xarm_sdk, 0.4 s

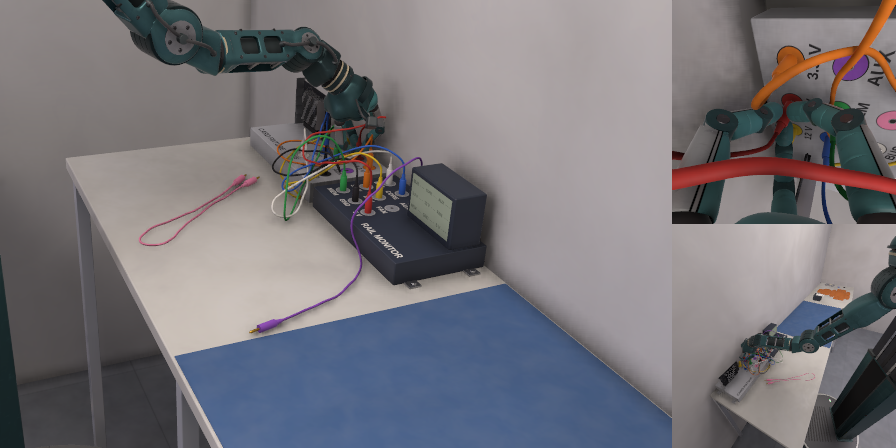R 664 -152 66, 40 4 -92, -51 84 -19, 7, tips 0 -11 152, 10 6 150, -11 6 151. Base. Camera -589 -1072 677, 71 54 -45, 63 -77 6
arm.set_servo_cartesian([664.2, -152.3, 65.7, -168.4, 20.8, -144.3])
arm.set_gripper_position(40)
arm.move_thumb(0.0, -10.6, 151.6)
arm.move_index(10.4, 6.0, 150.0)
arm.move_middle(-10.9, 6.3, 151.4)
base.move(0.0, 0.0, 0.0)

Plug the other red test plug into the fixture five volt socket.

arm.set_servo_cartesian([664.1, -151.6, 50.3, -169.0, 20.4, -144.5])
arm.set_gripper_position(55)
arm.move_thumb(0.0, 11.4, 137.6)
arm.move_index(-13.8, -8.1, 131.7)
arm.move_middle(17.0, -9.7, 130.4)
